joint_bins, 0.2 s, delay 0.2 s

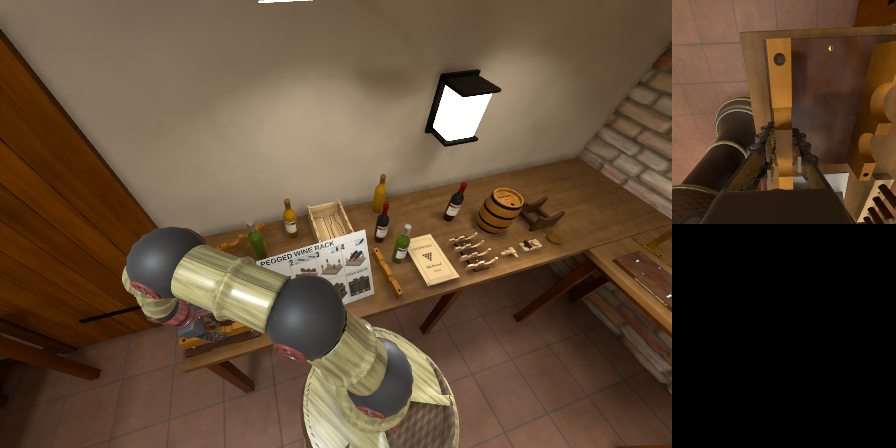R joints -22 35 37 79 -12 38 -26, 551 171 902, -11 -18 -98, 85 -53 0, 21. Torso joints 379. Base. Camera 31 137 1867, 42 -50 -76, -76 -65 1

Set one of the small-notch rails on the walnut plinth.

128 128 128 128 128 128 128 0 128 128 128 128
